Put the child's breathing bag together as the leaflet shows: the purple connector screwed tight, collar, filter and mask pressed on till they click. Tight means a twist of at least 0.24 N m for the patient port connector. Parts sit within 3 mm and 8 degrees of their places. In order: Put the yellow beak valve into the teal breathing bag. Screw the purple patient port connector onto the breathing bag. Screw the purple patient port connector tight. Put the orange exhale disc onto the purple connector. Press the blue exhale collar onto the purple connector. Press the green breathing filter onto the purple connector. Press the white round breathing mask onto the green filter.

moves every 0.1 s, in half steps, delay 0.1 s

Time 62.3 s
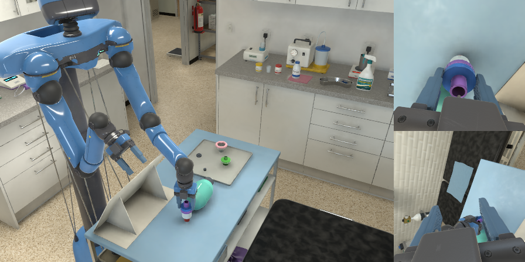C532 R442711514564564458426567489064e374744560 L484791544500600500402500521052e442718611

L498492502
L498492502500500500500
hold
hold
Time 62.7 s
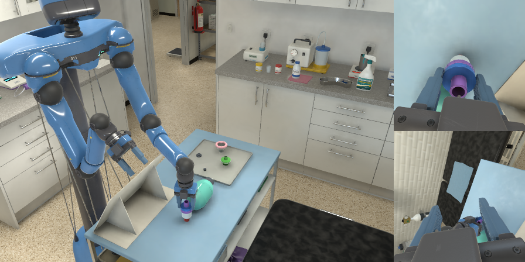C532 R443711514564564458426567489064e374744560 L484790544500600500402500522052e442719611

hold
hold
L500504500
L500508502500500500512
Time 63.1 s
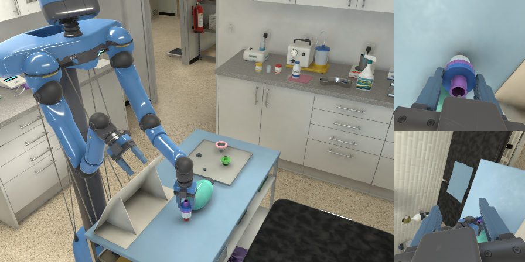C532 R443711514564564458426567489064e374744560 L484790544500600500402500522052e441719611

hold
hold
hold
L502496500
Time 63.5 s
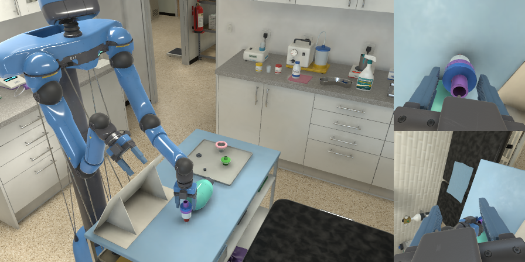C532 R443711514564564458426567489064e374744560 L484791545500600500402500522064e441719611

L505474505502498502500
L511452517504496503478
L526446540507490504500
L544452564509486506500
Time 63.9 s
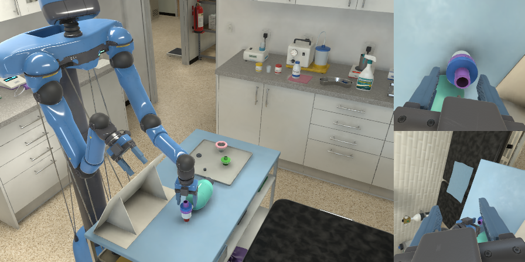C532 R443711514564564458426567489064e374744560 L486784547499600502402498519064e443720613

L555466579511482508500
L556482585511482508500
L555492587509480506500
L550498590507480506500
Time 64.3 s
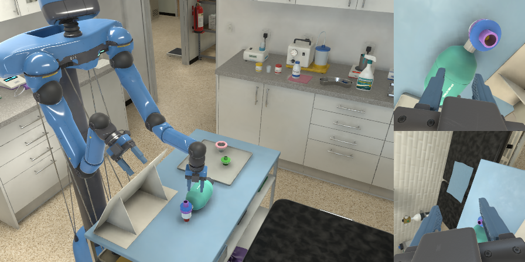C532 R443711514564564458426567489064e374744560 L497778565492599508400492506042e449722621

L547500589504480503500
L547502589502480500500
L544506593502478500500
L544508593500478500500
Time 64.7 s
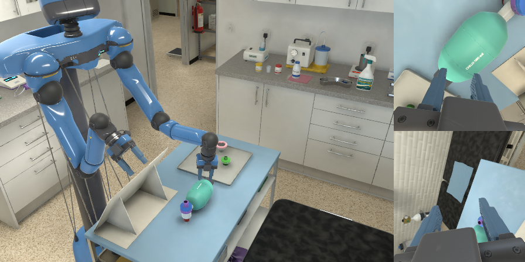C532 R443711514564564458426567489064e374744560 L508778584489599509401490490042e453726631

L542510593498478498500
L542510593499478496500
L542512593499478496500
L540514592499478496500
